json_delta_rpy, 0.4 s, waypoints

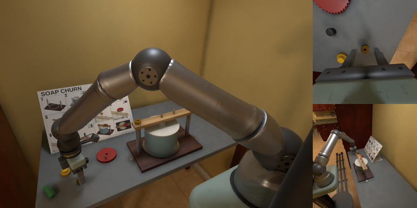R 421 489 840, 0 0 -100, -97 -25 0, 54. Camera -114 441 1401, 78 -41 -47, -46 -89 1

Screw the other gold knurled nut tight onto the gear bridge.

{"arm": {"position": {"x": -0.2, "y": 0.1, "z": -25.0}, "rotation": {"roll": 0.0, "pitch": 0.0, "yaw": 0.5}}}
